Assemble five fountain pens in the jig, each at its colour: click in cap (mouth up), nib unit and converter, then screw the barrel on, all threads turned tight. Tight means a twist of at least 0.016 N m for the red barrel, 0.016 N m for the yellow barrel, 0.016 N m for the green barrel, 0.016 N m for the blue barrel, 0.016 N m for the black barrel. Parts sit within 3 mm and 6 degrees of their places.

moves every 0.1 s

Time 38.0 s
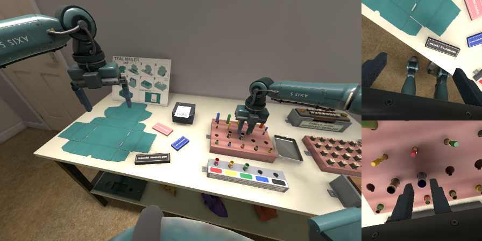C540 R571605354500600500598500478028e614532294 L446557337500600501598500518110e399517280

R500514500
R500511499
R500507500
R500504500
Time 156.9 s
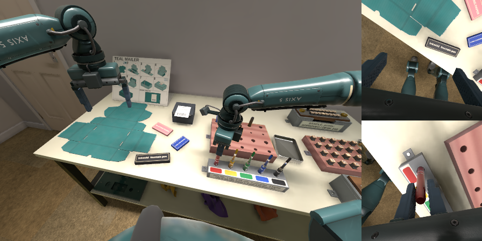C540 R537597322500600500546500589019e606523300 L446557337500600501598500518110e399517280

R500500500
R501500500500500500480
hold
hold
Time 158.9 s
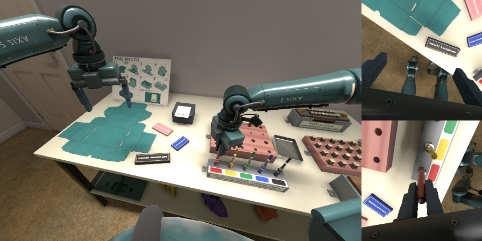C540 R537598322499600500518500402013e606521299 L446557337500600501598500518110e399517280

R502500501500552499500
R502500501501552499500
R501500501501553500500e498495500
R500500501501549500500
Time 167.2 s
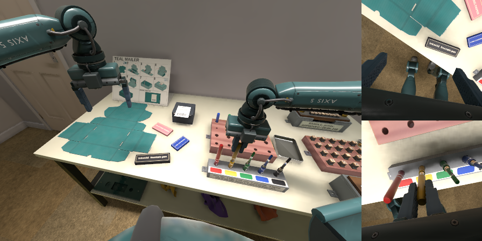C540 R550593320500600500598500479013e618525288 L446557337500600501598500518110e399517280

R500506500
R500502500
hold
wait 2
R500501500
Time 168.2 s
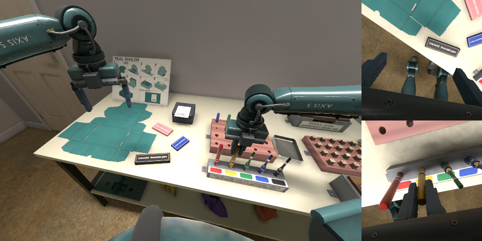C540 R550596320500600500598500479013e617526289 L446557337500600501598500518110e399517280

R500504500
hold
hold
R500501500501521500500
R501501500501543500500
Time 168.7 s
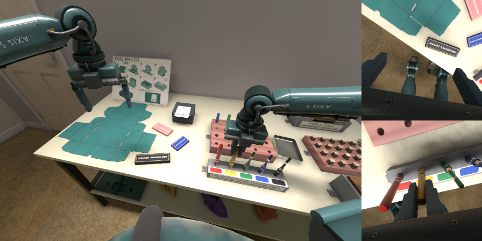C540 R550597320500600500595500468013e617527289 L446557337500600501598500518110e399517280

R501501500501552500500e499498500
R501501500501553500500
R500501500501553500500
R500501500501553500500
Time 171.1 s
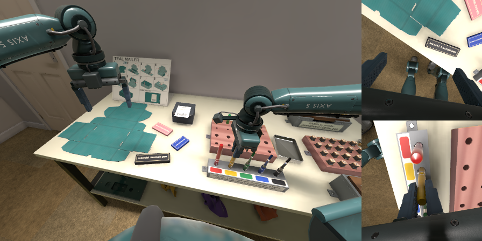C540 R550597319500600500512500599013e617525290 L446557337500600501598500518110e399517280

hold
hold
R501501500500499500510
R501501500500499500507
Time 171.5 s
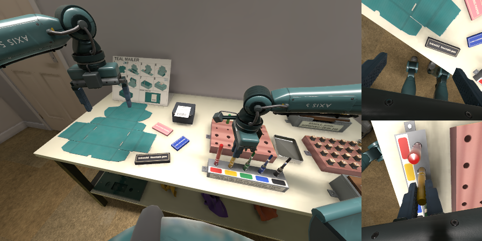C540 R550597319500600500514500599013e617525289 L446557337500600501598500518110e399516280

hold
hold
R500501500500500499500
hold
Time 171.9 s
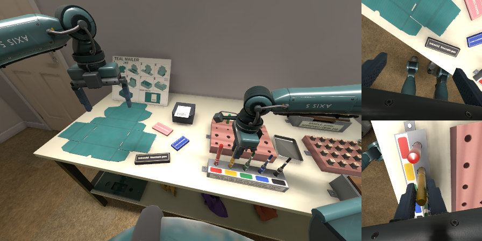C540 R550597319500600500514500599020e617525290 L446557337500600501598500518110e399516280

R500500500500496500500
R500500500500478500500
R500500500500459500500
R500500500500449500500e500500500
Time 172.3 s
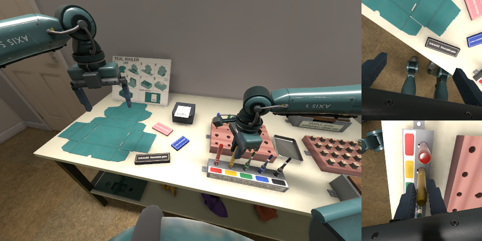C540 R550597319501600500483500599020e617526290 L446557337500600501598500518110e399516280

R501500500500447500500
R500500501500447499500
R500500500500447499500e500499500
R500500500499447500500
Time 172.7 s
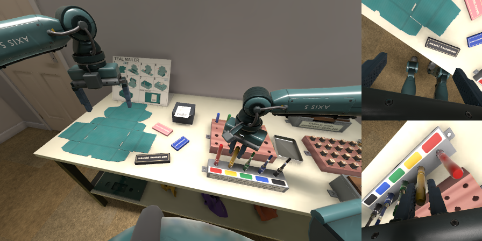C540 R550597319501600501419500558020e617526290 L446557337500600501598500518110e399517280

R500500500499447500500
R500500500500447500500e501500499
R500500500500447500500
R500500500499447500500
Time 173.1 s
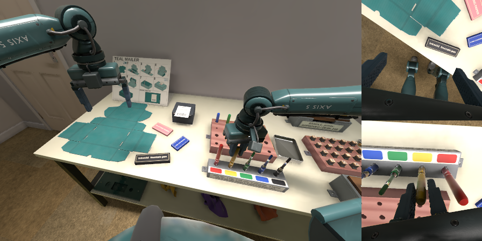C540 R550597319501600501401501484020e617526289 L446557337500600501598500518110e399517280

R500500500499447499500
R500500500500447500500e499499500
R500500500500447500500
R500500500500447500500
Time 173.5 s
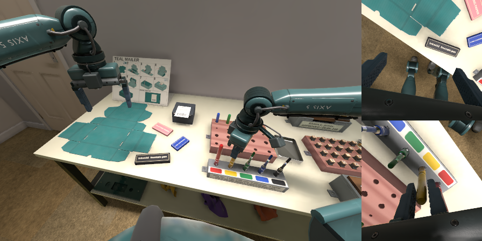C540 R550597319500600501441501419020e617526289 L446557337500600501598500518110e399517280

R500500500499447500500
R500500500499447500500e501499499
R500500500500447500500
R500500500500447499500
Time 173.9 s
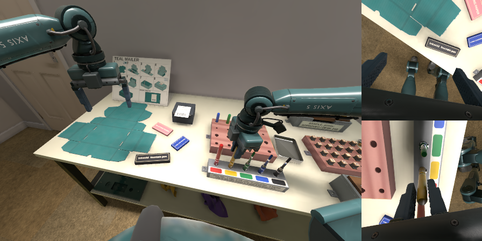C540 R550597319500600501515501401020e617526289 L446557337500600501598500518110e399516280

R501500500499447499500e501499500
R500500500499446500500
R500500500500447500500
R500501500500447500500e500501500
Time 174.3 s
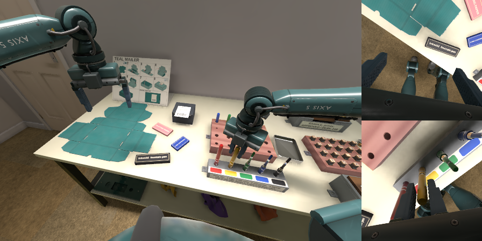C540 R550597319500600501580500440020e618527289 L446557337500600501598500518110e399517280

R500500500499447500500
R500500500499447499500
R500500499500447499500e500498500
R500500499500447500500
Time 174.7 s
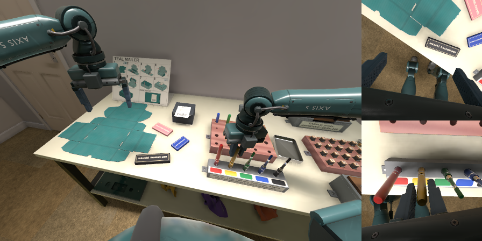C540 R550597319500600500599500514020e617527289 L446557337500600501598500518110e399517280

R500500500499447500500
R501500500499447500500
R500500500500450500500e498498501
R500500500500468500500
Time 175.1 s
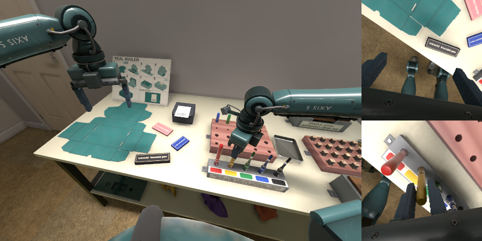C540 R550597319500600500562500579020e618527289 L446557337500600501598500518110e399517280

hold
hold
R500500500500500500480
hold
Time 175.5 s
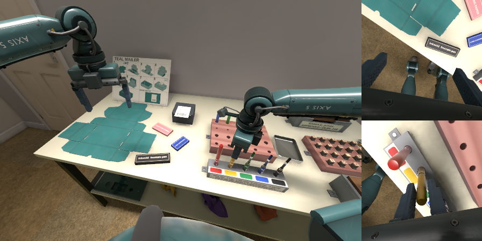C540 R550597319500600500553500585017e617527289 L446557337500600501598500518110e399517280

hold
hold
R500500500500504500500
R500500500500524500500
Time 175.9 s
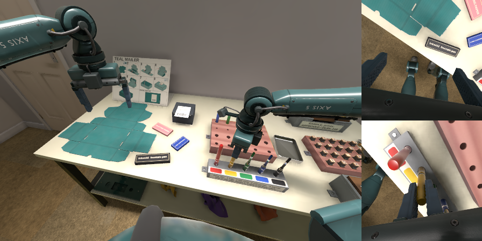C540 R550597319500600500555500584013e617527289 L446557337500600501598500518110e399517280

R500500500500545500500
R500500500501554500500
R500500500501556500500e499497500
R500500500501557500500
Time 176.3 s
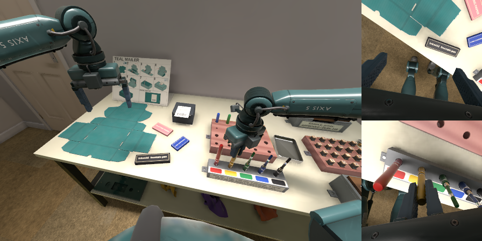C540 R550597319500600500596500526013e617527289 L446557337500600501598500518110e399517280

R500500501500557500500
R500500501501557500500
R501500501501557500500e501500499
R501500500501556500500
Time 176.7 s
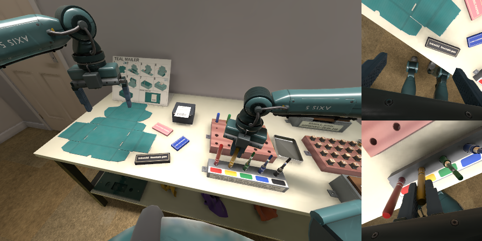C540 R550597319500600500584500446013e618527289 L446557337500600501598500518110e399517280

R501500501501556500500e499498500
R500500501501557500500
R500500501501557499500
R501500500501557499500e500498500
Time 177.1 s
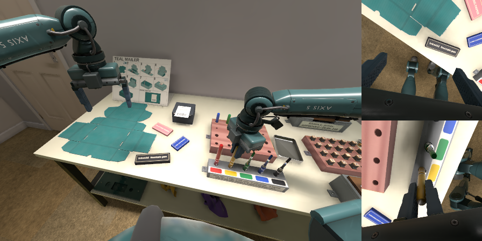C540 R550597319500600500517500401013e617527289 L446557337500600501598500518110e399517280

R501500500501557500500
R501500500501557500500
R501500501501556499500e498498502
R501500500501557499500
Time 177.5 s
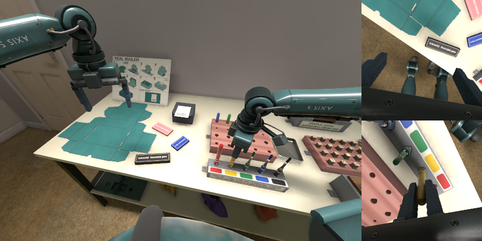C540 R550597319500600501438500421013e618527289 L446557337500600501598500518110e399516280

R501500500501557499500
R501500500500557499500e498499502
R501500500500557500500
R501500500501557499500e499497501
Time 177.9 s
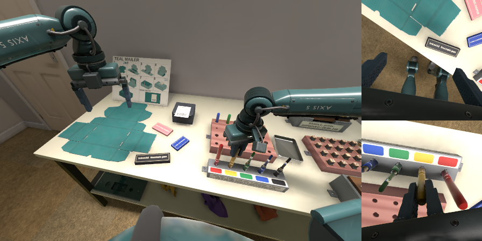C540 R550597319500600501400500494013e618527289 L446557337500600501598500518110e399517280

R501500500500556499500
R500500500500556499500
R501500500500557500500e499496500
R501500500501557500500
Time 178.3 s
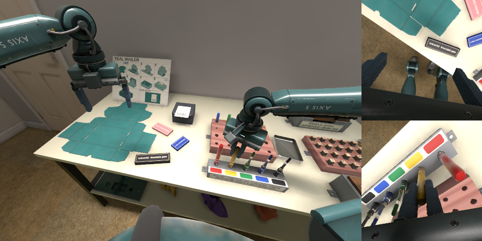C540 R550597319500600500428500569013e617526289 L446557337500600501598500518110e399517280

R500500500501557499500
R500500500500557499500
R500500500500553500500
R501500500500534500500
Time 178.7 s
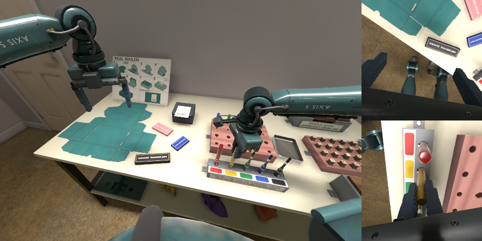C540 R550597319501600500501500600013e617526289 L446557337500600501598500518110e399516280

hold
hold
hold
R500500500500500500510
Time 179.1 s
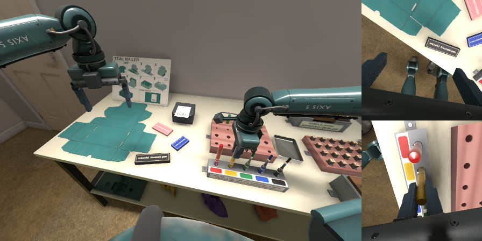C540 R550597319500600500512500599013e617526289 L446557337500600501598500518110e399517280

R500500500500500500507
hold
hold
R500500500500487499500e499496501
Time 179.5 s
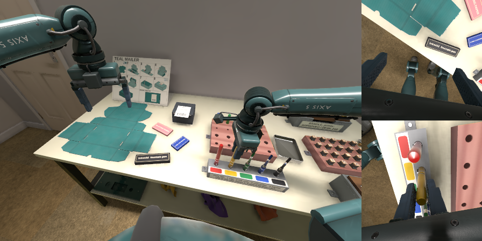C540 R550597319500600500512500599020e617526289 L446557337500600501598500518110e399517280

R500500500500465499500
R500500500500450500500
R500500500500445500500e501500499
R500500500499443500500
